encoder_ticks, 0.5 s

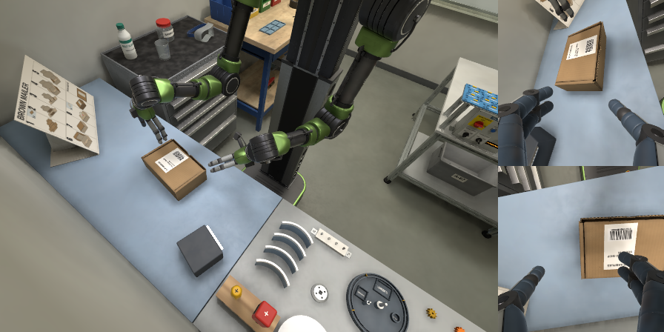R joints 8 13 102 -41 -107 -108, 521 -346 1019, 0 2 -100, 8 100 2, 105, tips 0 -62 146, 12 61 147, -12 61 147. L joints -17 0 109 34 -110 2, 470 -34 1011, 41 -66 -63, -83 3 -56, 79, tips 0 49 146, 12 -48 147, -12 -47 147. Torso joints 750. Base. Camera 828 300 1711, -49 -29 -82, -59 80 7
2135,2194,3209,1585,830,816,105,0,-62,146,12,61,147,-12,61,147,1855,2044,3292,2440,802,2068,79,0,49,146,12,-48,147,-12,-47,147,750,0,0,2048

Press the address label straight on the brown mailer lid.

2214,2180,3269,1592,840,726,106,0,-62,146,12,61,146,-12,61,147,1855,2044,3291,2439,802,2068,80,0,49,145,12,-48,146,-12,-48,147,750,0,0,2048
